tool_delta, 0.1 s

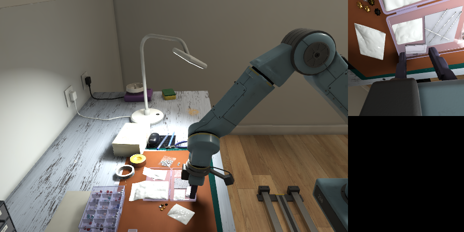R 40 568 612, -15 99 1, 5 0 100, 44. Camera 593, -1 45 89, 100 3 0

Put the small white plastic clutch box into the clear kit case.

R503499480500500500528
